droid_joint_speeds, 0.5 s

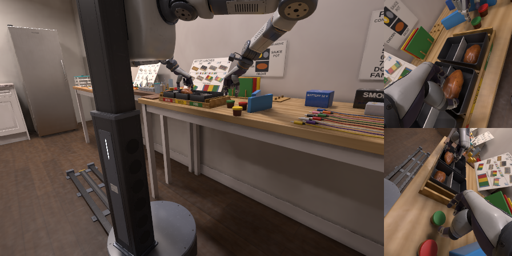R joints 62 80 -90 122 93 -37 -37, 383 -253 933, 0 0 -100, 36 93 0, 36, tips 15 12 124, 15 81 125, 6 43 74, -10 40 66, -21 39 60. L joints 51 45 -79 127 40 -60 33, 405 53 933, -1 0 -100, -64 77 1, 34, tips 17 -12 125, 15 -79 125, 6 -45 63, -11 -43 56, -22 -42 51. Torso joints 782. Base. Camera -541 -670 1069, 77 56 -30, 58 -82 -4

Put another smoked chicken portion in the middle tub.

[0.00, 0.00, 0.00, 0.00, 0.00, 0.00, 0.00, 0.63, 0.000, 0.000, 0.000, 0.000, 0.000, 0.000, 0.000, 0.000, 0.000, 0.000, 0.000, 0.000, 0.000, 0.000, 0.000, -0.12, -0.03, -0.05, -0.13, -0.14, 0.13, -0.03, 0.80, -0.003, 0.004, 0.000, -0.002, -0.003, 0.001, 0.000, 0.000, 0.000, 0.000, 0.000, 0.000, 0.000, 0.000, 0.000, 0.000, 0.000, 0.000, 0.000]
